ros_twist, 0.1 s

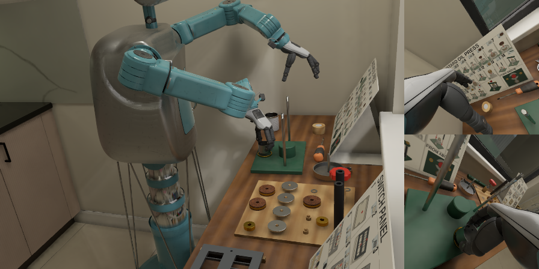R 393 32 54, 0 -2 -100, 52 -86 1, 37, tips 16 20 124, 24 71 126, 6 72 125. L 543 166 262, 0 0 -100, -100 -8 0, 96, tips 15 12 123, 24 -105 124, 6 -106 125. Base. Camera 380 -1303 680, -14 91 -39, 99 10 -12

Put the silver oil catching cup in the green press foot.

right_twist: {linear: {x: 0.000, y: 0.000, z: -0.030}, angular: {x: 0.00, y: 0.00, z: 0.00}}
right_gripper: {position: 0.022}
right_thumb: {thumb_x: 0.000, thumb_y: 0.000, thumb_z: 0.000}
right_index: {index_x: 0.000, index_y: 0.000, index_z: 0.000}
right_middle: {middle_x: 0.000, middle_y: 0.000, middle_z: 0.000}
left_twist: {linear: {x: 0.000, y: 0.000, z: 0.000}, angular: {x: 0.00, y: 0.00, z: 0.00}}
left_gripper: {position: 0.096}
left_thumb: {thumb_x: 0.000, thumb_y: 0.000, thumb_z: 0.000}
left_index: {index_x: 0.000, index_y: 0.000, index_z: 0.000}
left_middle: {middle_x: 0.000, middle_y: 0.000, middle_z: 0.000}
cmd_vel: {linear: {x: 0.000, y: 0.000}, angular: {z: 0.00}}
